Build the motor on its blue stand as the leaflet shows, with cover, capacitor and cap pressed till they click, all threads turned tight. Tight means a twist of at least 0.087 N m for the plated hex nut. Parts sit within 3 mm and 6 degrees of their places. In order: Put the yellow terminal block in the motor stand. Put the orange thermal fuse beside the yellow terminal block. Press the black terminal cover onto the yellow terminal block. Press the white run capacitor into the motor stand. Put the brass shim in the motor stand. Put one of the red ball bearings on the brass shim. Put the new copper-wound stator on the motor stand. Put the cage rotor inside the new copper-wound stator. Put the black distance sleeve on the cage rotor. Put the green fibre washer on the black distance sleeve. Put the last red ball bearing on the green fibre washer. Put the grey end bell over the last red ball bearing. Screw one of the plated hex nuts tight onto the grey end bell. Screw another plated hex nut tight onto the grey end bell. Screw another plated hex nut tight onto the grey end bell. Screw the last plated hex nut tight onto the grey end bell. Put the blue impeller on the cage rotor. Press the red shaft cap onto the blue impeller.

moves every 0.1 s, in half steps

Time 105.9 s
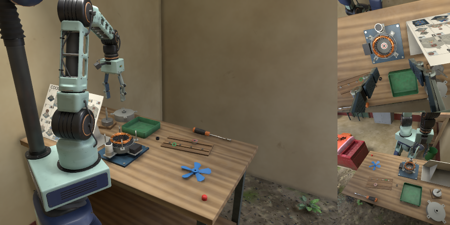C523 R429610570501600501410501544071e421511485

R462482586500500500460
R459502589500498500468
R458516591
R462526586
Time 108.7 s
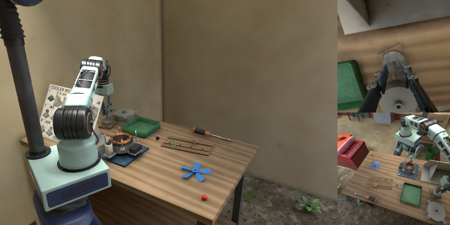C523 R401659632500600501410500543032e411573545

R500504500
hold
hold
R500498500500500500468
hold
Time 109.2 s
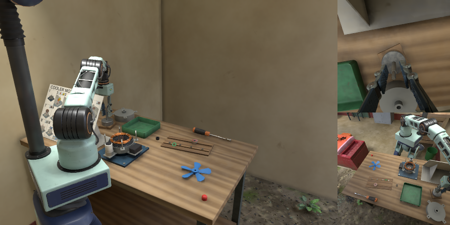C523 R402660631500600501410500543032e411574545

R500500500
hold
hold
hold
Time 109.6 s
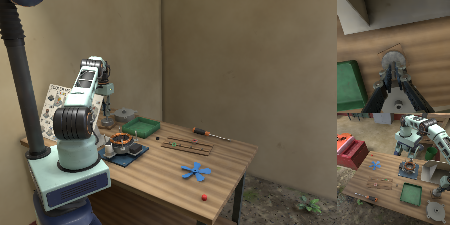C523 R401660632500600501410500543011e411574545

hold
hold
hold
hold
R500476500
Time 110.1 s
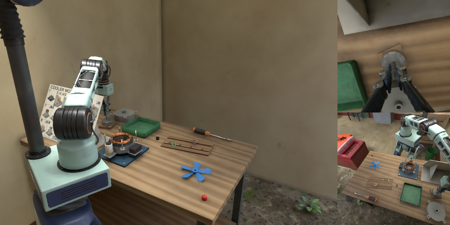C523 R402660631500600501410500543011e411574545

R500448500
R500410500
R501388496
R504384491
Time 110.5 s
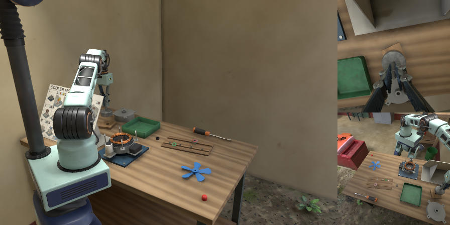C523 R402645631501600500410500543011e411568543

R507390483
R513396475
R516398467
R517402458
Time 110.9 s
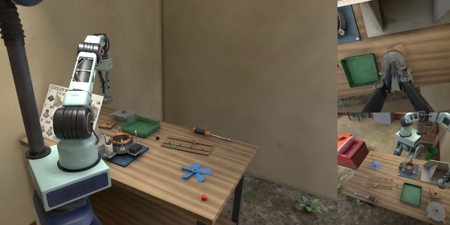C523 R405620625500600501410500543011e413554538

R520408451
R527414441
R531422431
R534432424
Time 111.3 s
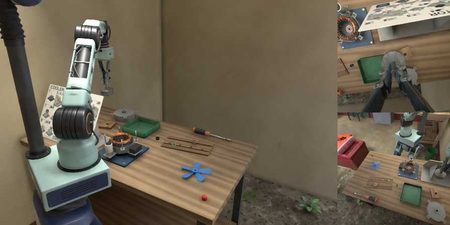C523 R411603611500600501410500543011e417536525

R536442418
R538454414
R539464410
R541478407
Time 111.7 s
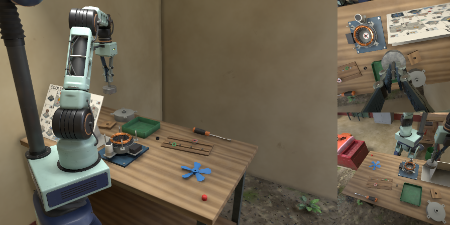C523 R419596592500600502410500543011e420520506

R542492405
R541508407
R541520411
R537534416
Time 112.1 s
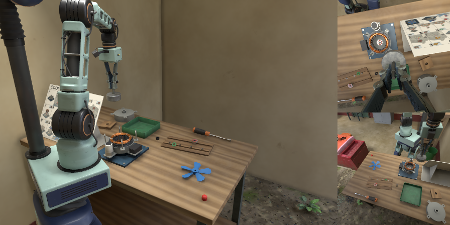C523 R427599575500600502410499543011e421512487

R534546421
R529562430
R526572442
R520580458
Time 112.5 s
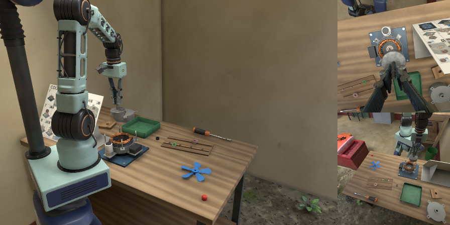C523 R434616558500600501410500543011e421509479

R513586468
R508592479
R504590491
R500576497
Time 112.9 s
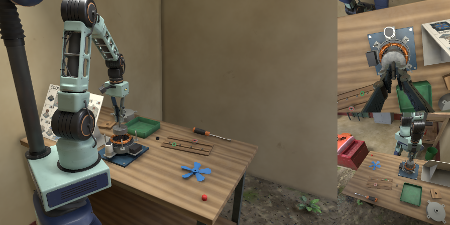C523 R436635555501600501410500543011e424511486

R498556499
R498526499
R501504498
hold
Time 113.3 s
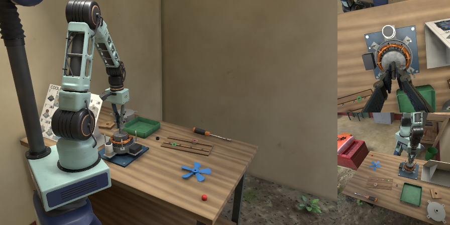C523 R436643555501600501410500543011e425513491

hold
hold
R498498499503500500500
R500504497
R500506497501500498500
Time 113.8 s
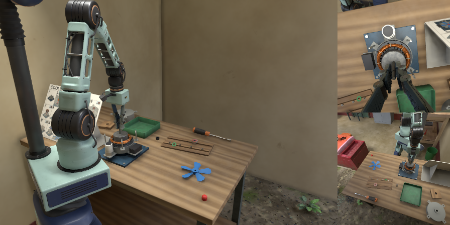C523 R436644554501600502410500543011e425513491

R500504500
R500504500
R500506500
R498506499
